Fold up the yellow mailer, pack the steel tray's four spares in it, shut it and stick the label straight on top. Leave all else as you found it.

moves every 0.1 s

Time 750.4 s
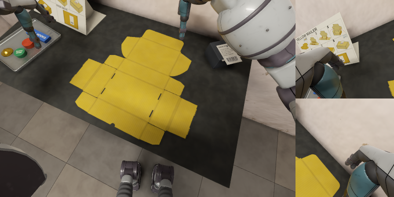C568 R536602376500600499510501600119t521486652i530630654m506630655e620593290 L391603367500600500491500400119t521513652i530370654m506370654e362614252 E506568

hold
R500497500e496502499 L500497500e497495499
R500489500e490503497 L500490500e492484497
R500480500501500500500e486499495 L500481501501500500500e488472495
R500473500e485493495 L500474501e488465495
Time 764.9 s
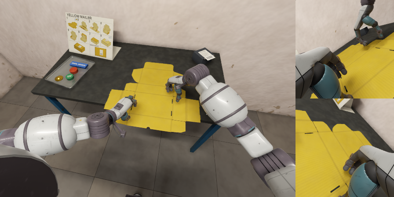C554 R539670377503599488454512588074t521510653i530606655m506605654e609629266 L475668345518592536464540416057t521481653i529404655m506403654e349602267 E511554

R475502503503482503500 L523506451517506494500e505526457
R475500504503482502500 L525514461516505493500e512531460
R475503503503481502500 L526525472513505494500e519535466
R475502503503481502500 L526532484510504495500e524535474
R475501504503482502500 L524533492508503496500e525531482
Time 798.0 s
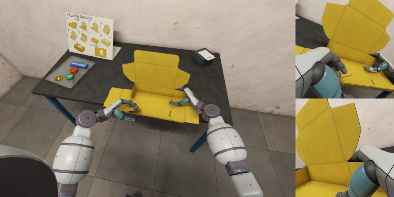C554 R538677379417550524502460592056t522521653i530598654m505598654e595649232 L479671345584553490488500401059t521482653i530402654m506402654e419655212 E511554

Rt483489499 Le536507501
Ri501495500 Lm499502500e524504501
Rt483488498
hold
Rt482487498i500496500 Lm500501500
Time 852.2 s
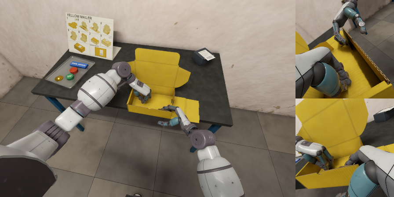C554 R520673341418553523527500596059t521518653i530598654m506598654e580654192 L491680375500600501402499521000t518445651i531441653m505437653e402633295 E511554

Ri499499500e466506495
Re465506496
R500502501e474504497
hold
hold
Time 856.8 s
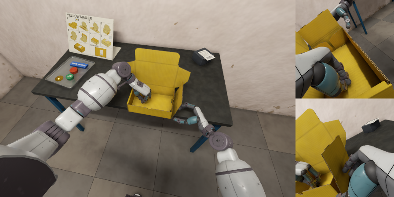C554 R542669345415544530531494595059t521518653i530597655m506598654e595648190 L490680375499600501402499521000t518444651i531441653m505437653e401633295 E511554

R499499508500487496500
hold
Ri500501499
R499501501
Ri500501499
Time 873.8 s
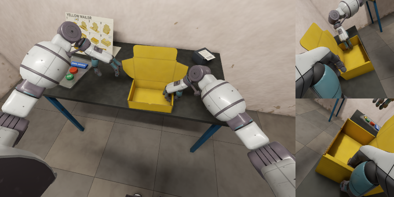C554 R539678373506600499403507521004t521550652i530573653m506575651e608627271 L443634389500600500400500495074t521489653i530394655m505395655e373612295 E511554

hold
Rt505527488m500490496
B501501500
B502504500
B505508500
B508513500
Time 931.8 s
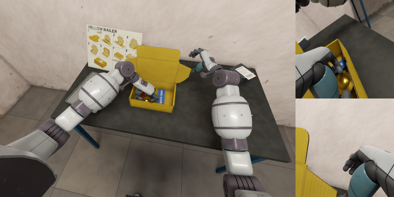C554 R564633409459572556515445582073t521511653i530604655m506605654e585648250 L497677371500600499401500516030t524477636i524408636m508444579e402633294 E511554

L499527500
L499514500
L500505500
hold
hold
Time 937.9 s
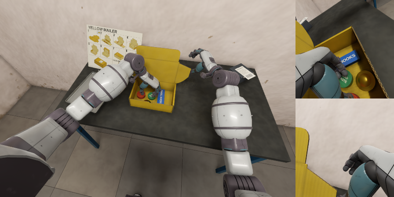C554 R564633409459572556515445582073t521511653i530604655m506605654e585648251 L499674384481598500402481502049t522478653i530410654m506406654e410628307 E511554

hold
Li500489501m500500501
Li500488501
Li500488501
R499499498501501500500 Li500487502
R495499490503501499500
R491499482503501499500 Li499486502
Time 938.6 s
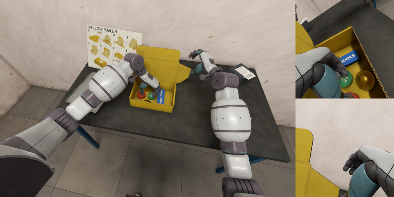C554 R563633407460571558516443581072t521511653i530604655m506605654e584649248 L499674384482598500402482502050t522478653i530409654m506406654e410628306 E511554

R490499479
R488500480 Li499485501
R486501482t503500501 Li500485501
R484501485498500503500e497504486 Li500484500m500499500
R483502488494500506500t505501501e501501492
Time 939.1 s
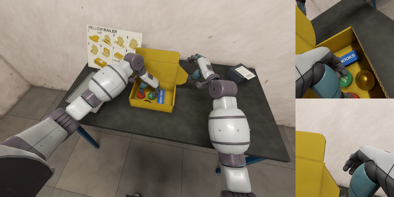C554 R556633396459571558517444581073t518511653i530604655m506605654e581653239 L499674384481598500402481502051t522478653i530407654m506406654e410628307 E511554

R484503492491500508500t506501501e497501500 Li500484500
R485505496489499510500e495500505 Li500484501
R488505499490499510500t505501500e501498507
R494502501494500506500e503498505 Li500484502
Lm499499501
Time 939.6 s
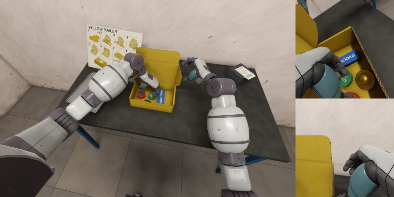C554 R550635393449572547522458588070t521513654i530604655m506605654e581652240 L499674384481598500402481502051t522478653i530406654m506406654e410628307 E511554

Rt504499500 Li500484502
L499512499m499500500
Rt503498500 Lm500501500
hold
Rt503497500
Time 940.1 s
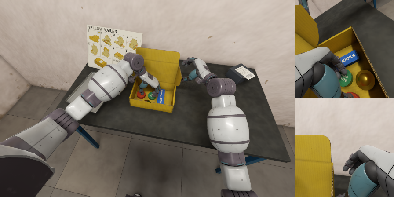C554 R550635393449572547522458588071t522513653i530604655m506605654e581652240 L499673384482598500402482502052t522478653i530404655m505406655e410628307 E511554

Li500487500
hold
Li500488500
R498501501499500501500t501501500i500499500m500498500 Li500489501
R492504497497500505500t500505500i500495500m500494500 Li500490501
R487507495495499509500t500509500i500492500m500491500 Li500491501
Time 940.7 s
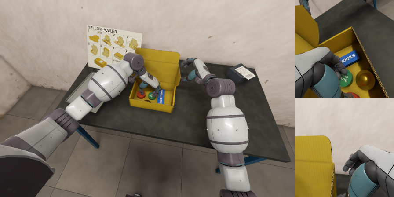C554 R548635392446571545524462589065t520516653i530601655m506601654e580653239 L499673384482598500402482502053t522478653i530403655m505406655e410628306 E511554

R485509498492499511500t501510500i500489500m500489500e501499502
R486508503489499511500t502510500i500489500m500489500e511494511 Li500492501
R488507507487499511500t502509500i500489500m500489500e507494516
R488508507486499512500t502509500i500489500m500489500 Li500493501
R488506508487499511500t502509500i500489500m500489500 Li501493501
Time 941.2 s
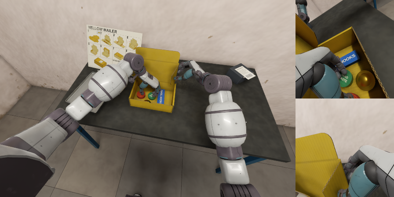C554 R541638392432567531527483595036t520529653i530586655m506586655e581651245 L499673384482598500402482502053t522478653i530404655m505406655e409628306 E511554

R489506508488499510500t502509500i500489500m500489500 Li501493500
R490504509490499508500t502509501i500489500m500489500e501495516 Li501494500
R491504508492499506500t502499500i500498499m500499499e507494513
R493502508495500503500t502511497i500493497m500497498e509494510 Li500495501
R493502507t504522492i499487494m501495496e507495507 Li500495501
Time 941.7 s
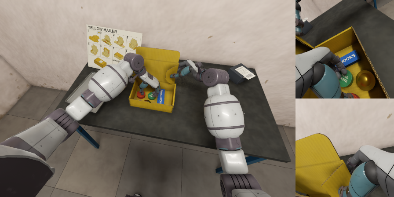C554 R536640395424562519527503596016t520538652i530574654m506577654e583648252 L499673384482598500402482502052t522478653i530404654m505406655e410628306 E511554

R493501507499500501500t504530488i499481492m501491495e503497506 Li500496501m501500499
R494500506499500501500t504524490
R495500505t502516494i500485495m500492498
R495500505t503517494i500484495
R494500505t503519493i500484494m500492498 Li500495502
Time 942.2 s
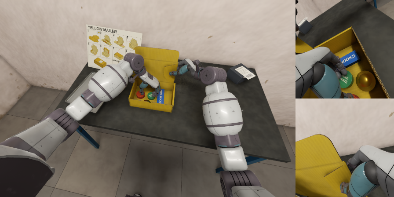C554 R534640397423561519527504596002t521547650i529568652m506571652e583647254 L499674384482598500402482502051t522478653i530406654m506406654e409628306 E511554

R494500504t503523491i500482493m500490497
R495501504t503524491
R495500504
Li501491501
R495501503 Li501490501
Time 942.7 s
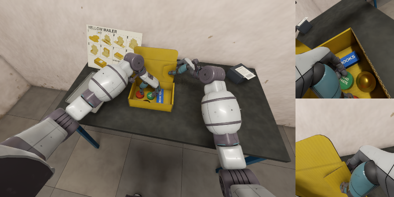C554 R533640398423561518527504596001t520547651i531567653m506570653e582647256 L499673384482598500402482502050t522478653i529409655m506406654e410628306 E511554

R496501503t503521492i498485493 Li501489501
R496501503t503519493i498486494m501492497 Li501488501
Rt503518494
Rt503517494i499487495 Li501487501
Rm500493497
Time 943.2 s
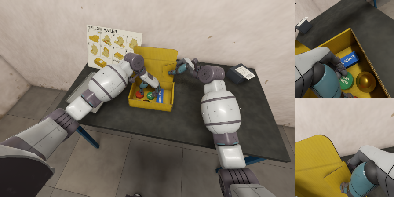C554 R533639399423561519527504596002t520546651i530567653m506570654e582647256 L499674384481598500402481502050t522478653i530408654m506406654e410628306 E511554

Rt503516494i499488495 Li501486501
Rt502511497i500491497m500495498 Lt500502501i501485501m500498501
Rt501503499i500497499m501498499 Lt500506500i501480500m500494500
Rt500499500i501500500m501500500 Lt500509500i501476499m500491500
Ri500501500m500501500 Lt500508500i501473499m500491500
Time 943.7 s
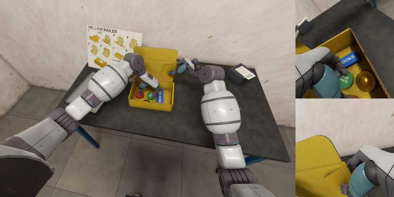C554 R533639399423561519527504596004t519545651i530568654m506571654e582647256 L499673384481598500402481502059t522483653i530405654m506402654e409628306 E511554

Ri500501500m500501500 Li501473498m499492500
Rt501500500i500501500m500501500 Li501475498
Rt501497500i500503500m500503500 Lt500501500i500482499m499496501
Rt501491501i500511500m500509500 Li500501501m500494503
Rt502485502i499517500m500514500 Li499507502
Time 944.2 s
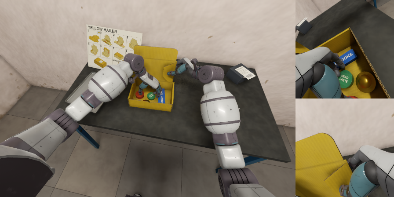C554 R532639399423561519526504596018t520538652i530576654m506578654e582647256 L499674384482598501402482502078t521488653i531380654m506399652e409628306 E511554

Rt503481501i499518500m500514500 Li499511501m500492504
Rt503479500i500513500m500512500 Li499512501m500491504
Rt502481499i500509500m500509500 Li500510500
Rt501486500i500505501 Li500508500m500490504
Li500507500m500489504
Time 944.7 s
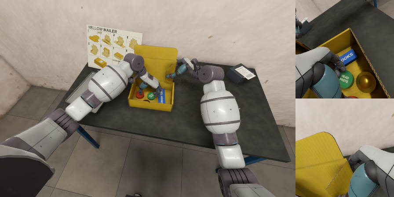C554 R532639399423561519526504596060t522512652i530594654m506594654e582647256 L499674384482598502402482502072t521488653i530392654m506399653e409628306 E511554

R502500501t500498500 Li500506500m499488504
R511493499t500502500 Li500506500m499487504
R520485497t500504501 Lm499486504
R524482496t500506501 Li500507500
R524483495t499508501 L498507499m499485503
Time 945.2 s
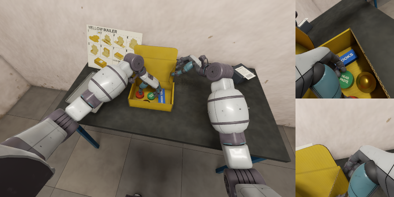C554 R540633397423561519527504596060t522514653i529595655m506594654e586645256 L499673384482598502402482502071t521488653i530394654m506399654e409628306 E511554

R524483495t499507500 L496489498m499484503e501498502
R523481496t499505500 L494468497499498503500i499508500m499483502e497493506
R523480495t500504500 L495452497i499501500m500496500
R521485489499499498500 L492449497499497500500i500496500m501509498
R511499474498498491500 L480458496498493496500m501511498
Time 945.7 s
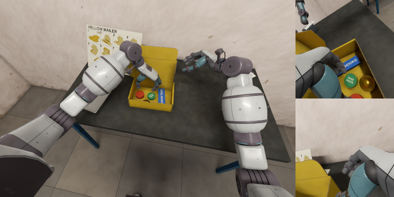C554 R552624392425563518526504596053t522521653i529595655m506594654e595642255 L496654382481598500402481498074t521488653i530398654m506390656e406625308 E511554

R499512460498497485500 L468467497497490491500m500509498
R492519452497496482500 L458479497497488488500m500504499
R491518451497495481500 L455488497497487487500
R491518451497495481500 L454493498497486486500
R490520453497495482500 L455495498497486486500e469507461
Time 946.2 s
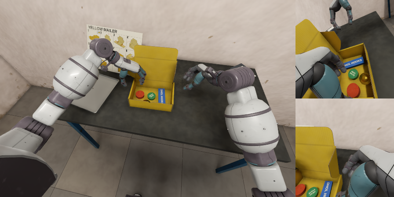C554 R550634367448585511520500598052t522522653i529595655m506594654e605642240 L475644381505600494403503475071t521488653i530396654m506396654e389625295 E511554

R484520462496496482500 L455494498497486486500
R475521474496496481500 L455495498497486487500
R461521492496497481500 L455495499498486486500
R450522508496499483500 L456496499498486486500
R446520518496500484500 L461496502498485487500
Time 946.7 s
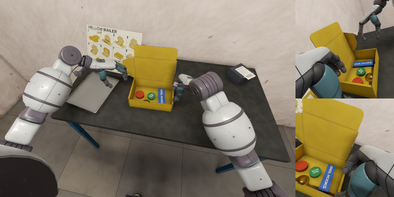C554 R533645360477597504516500599052t522522653i529595655m506594654e601644244 L454640380531595495416525452071t521488653i530396654m506396654e376628275 E511554

R445518521496499485500 L469496506499485488500
R446515523493499487500 L478496510501485489500e505514474
R448513524488499491500e454490556 L485495513502484489500
R453512525484499495500e466479560 L491495517502483490500
R462514524482498497500e480471558 L495496519503483491500
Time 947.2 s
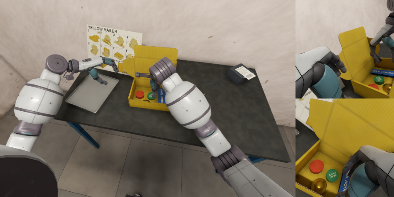C554 R508652372495599484515516597052t522522653i529595655m506594654e579640272 L446636387549587509440541431071t521488653i530396654m506396654e378634262 E511554

R477524520482499500500e494470547 L498497520504483491500
R490533516482500502500e502473535 L500496520504483491500
R499537512484500503500e508476526 L501495520504483491500
R501534510487500504500e509478521 L501495521504483491500
R502531506490500504500e508485514 L502496525503483491500
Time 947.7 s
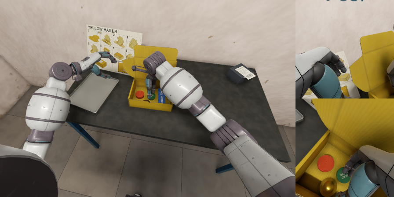C554 R504669378494590456514544589052t522522653i529595655m506594654e578625292 L445633399557576530471553420071t521488653i530396654m506396654e390643257 E511554

R501525503493500503500e502493507 L505496531503484492500
R501515501 L511498538503488494500
L516499543502493497500
Rm500501501 L519502545501497499500
Ri501506501 L521502543
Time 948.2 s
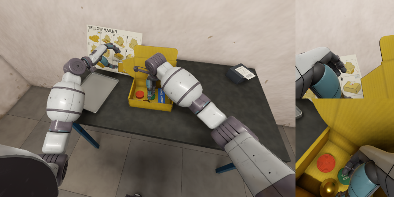C554 R504672379493588453514547587049t522522654i529590654m506593654e579623294 L452632420558571541487557419071t521488653i530396654m506396654e404646269 E511554

L526501531502500500500e523499527
Ri501508501m499503502 L528499518503500500500
Ri501509501 L519499507
Ri501510501m499504502 L507498503
Ri501510501m500505501
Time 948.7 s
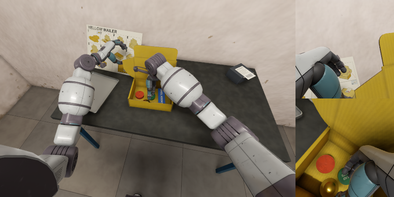C554 R504672379493588453513547587049t522522654i530591654m505592655e579623294 L460632427558570543487559420071t521488653i530396654m506396654e412646277 E511554

hold
Ri500510501
Ri500511501m500505501
hold
Ri500511501m500505501 L500501502
Ri500512501
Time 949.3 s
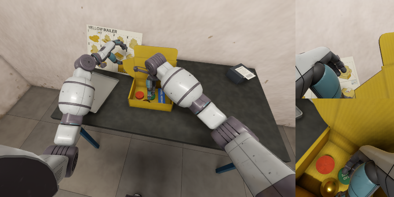C554 R504672379492588453513547587050t522522654i530592654m505594654e579623294 L461632427558570543487559420071t521488653i530396654m506396654e412646277 E511554

Rm501505501
Ri500512501
Ri500513501m501505501
R501508499m500505501
R501511499i500513501m500505501
R501512499i500514501
hold
Ri500515501m500506501
Ri500516501
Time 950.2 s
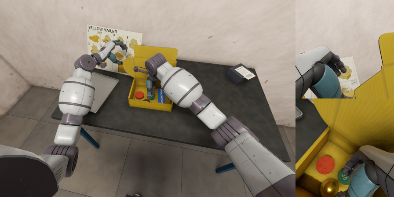C554 R504672379492589454513546588050t522522653i530591654m506593654e579623294 L461632427558570543487559420071t521488653i530396654m506396654e412646278 E511554

Ri500517501
Rm500507502 L504500498499500500500
Ri500518501 L511501491498499501500
L513501484
Ri500519501 L508501480
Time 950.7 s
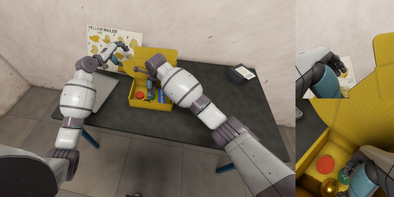C554 R504672379492589454513546588050t522522653i529592654m506594654e579623294 L464632422557571542487558419071t516488653i530396654m506396654e414648275 E511554

Ri501520501m500507502 L507502478499500499500
L509502478t507501501
R501511498497500500500i501521501m500508502 L512502481496500498500t508501501
L513504485492500496500t508500501
R502512499i501521501 L513505490488500494500t507499500e515505498
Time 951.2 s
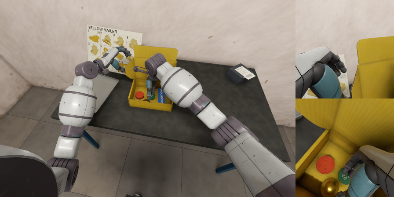C554 R504672379492588454513547587051t522522653i530593654m506595654e579623294 L467633412559572537488553416073t521489653i530396654m506396654e414651267 E511554

L511506493485500494500
R502512499 L508504497488500495500
Ri501522501
Ri501522500m499506502 L501501501498500499500
hold
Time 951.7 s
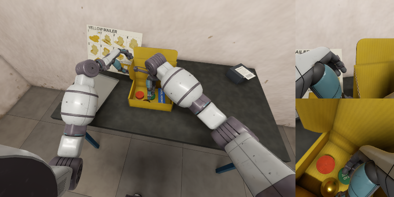C554 R504672379492588454513547587051t522522653i530593655m506595655e579623294 L471634408564573526491541409071t523487653i530396654m506396654e418651268 E511554

L501501502t502500500i500501500
Ri501522500 L504503500497500498500t499496500i500504500m500504500
L508507495493501495500t499492500i500508500m500507500
Ri501521500m500505501 L511509494489501493500t499490500i500510500m500510500
L513509498486501493500t501489500i500511500m500511500
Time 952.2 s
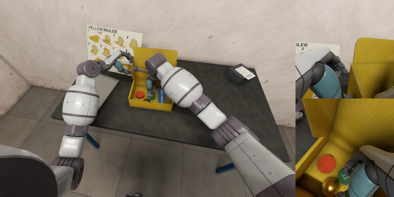C554 R504672379492589454513546588053t522522653i530595654m505596655e579623294 L474636406568571519492533406057t520480653i530404654m506402654e419652268 E511554

L514508502485501494500t501490500i500511500m500511500
Ri501519501 L513507503484501494500t501491500i500511500m500511500
Rm500504501 L513507503484501494500t501492500i500511500m500511500
L513506504485501494500t501491500i500511500m500511500
Rm500503500 L512506505487501495500t502491500i500508500m500512500
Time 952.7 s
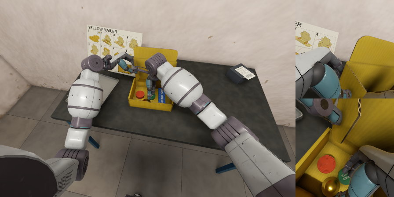C554 R504672379492589454513546588053t522522653i530595655m506596655e579623294 L481638405576565499492507401028t519467653i530420655m506419655e423650275 E511554

L511505505489501497500t502500501i500501500m500501500
Ri500519500m500502500 L510504505492500498500t503490497i500507497m500502498
L510502505t504478493i500514495m500505496
Rm501501500 L509502505499500500500t505470488i499519492m501510495
L507501504499500501500t503476491
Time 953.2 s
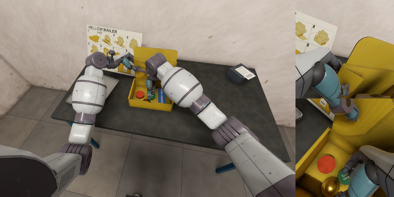C554 R504672379492589454513546588053t522522653i530594655m506596655e579623294 L486639406579561491492496400003t522452649i529430652m506427652e425649280 E511554

Rm501500500 L505500504t502484494i499514495m500507498
L506500504t502483494i500516495m500507498
L507501503t503482493i500517494m500508498
L508501502t503479492i500518493m501509497
Rm499499500 L509501502t503477491i500518493m500509497
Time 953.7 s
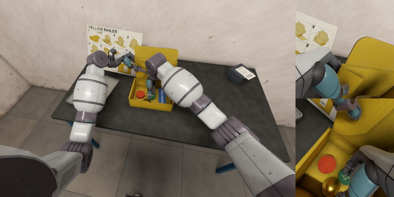C554 R504672379492589455514546588053t522522653i529594655m507596655e580623294 L487639407578561491492495400002t520453650i528432652m506429652e427648281 E511554

L509502503
L508502502
Ri502519500m500499500 L507502502
L508502501
Lt504477491i501518492m501509496
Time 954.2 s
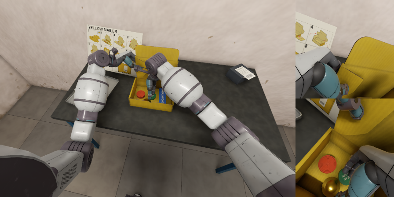C554 R505672379492589455514546588052t522522653i529595654m506594655e580623294 L488639408578561491492495400002t519453650i528432653m505429653e427648282 E511554

Ri503519500
hold
hold
Lt503484495i501513495m501507497
Lt501495499i500504499m500502499
Ri502518501 Lt500501500i499500500m500499500
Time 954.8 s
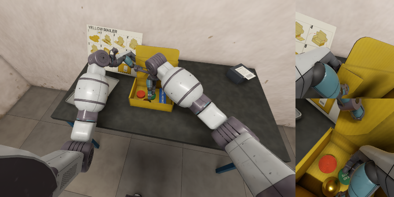C554 R504672379492589455514546588052t522522653i530595654m506594655e579623294 L488639408578561491492495400003t519453650i529431653m506429653e427648282 E511554

Li499499500
L505503501t501501500m500499500
Li500499500m500499500
Lt501502500i500497500m500497500
Ri501517502 Lt502509501i500490500m500491500
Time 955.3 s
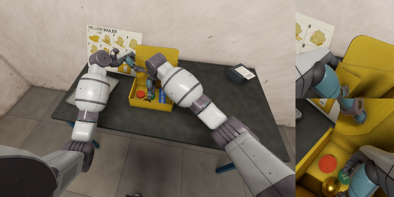C554 R504672379492589455514546588053t522522653i531595654m506594655e579623294 L489639408578562490492495400010t518457651i528428653m506426653e428648282 E511554

Lt503516502i501483500m500488501
Lt504521502i501482501m500487501
Lt504523501i501486501m500487501
Ri501517500 Lt503522500i501489501m500488501
Lt502519499i501491500m500489500
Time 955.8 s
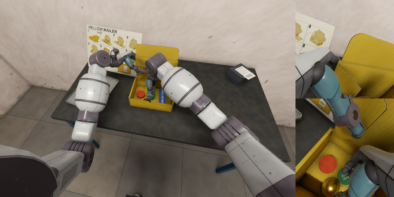C554 R504671380492589455514546588052t522522653i530594655m506594655e579623294 L489639408578562490492495400057t523485653i529407654m505407654e428648282 E511554

Ri500517500 Lt501513499
Lt500506499i500497500
Lt500499500
Lt500496501
Lt499493501
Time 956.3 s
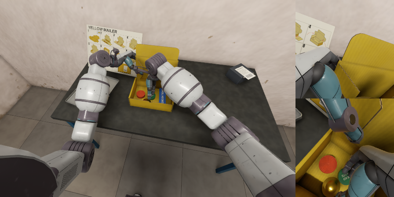C554 R504672380492589455513546588052t522522653i530594655m506594655e579623294 L489639408578562490492495400075t523496652i530401654m505401654e428648282 E511554

Lt499492501
Ri500517500 Lt498491500
Lt498491500
Lt499492500
Lt499494500
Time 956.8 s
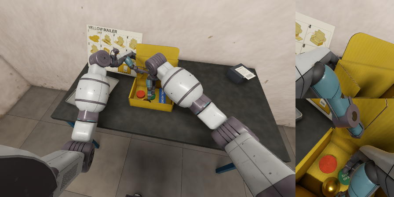C554 R504672379492589455513546588052t522522653i530594655m506594655e579623294 L489639408578562490492495400064t521486653i530401655m505401654e428648282 E511554

Lt500495500
L498500502
L489493503t500497501
L480486504e492496506
L475483505t500499501
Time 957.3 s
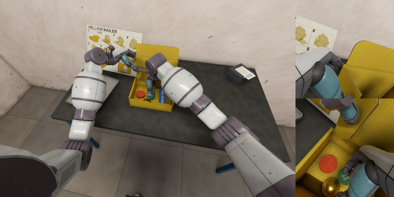C554 R504672379492589455513546588052t522522653i530594655m506594655e579623294 L484635409578562491492495400060t521481654i530401655m505401654e426647283 E511554

R501511496499500499500 L476483505t501500500
R503502494505501498500 L476483505t501502500
R505491492512501496500i501517500 L476482504t501503499
R506482492516501496500 L476482504
R505476492517501497500i500497500 L477485501500502500500
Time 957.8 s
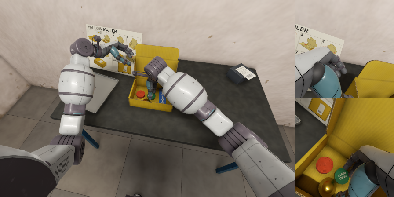C554 R506666377495596473516527595060t522522653i531611655m506594655e585625288 L471624410578561491492495400062t522484653i530401655m505401654e418643287 E511554

R505476491517501497500i499486500 L481499490501509501500
R504475491517501497500i499485500e519500488 L485512481502515502500
R504467493517501497500e518497492 L487518478502517502500t500499500
R505458494516501497500i500496500e516494497 L487518478502518502500
R506453496512501498500i500498500e512491503 L487520477501519502500
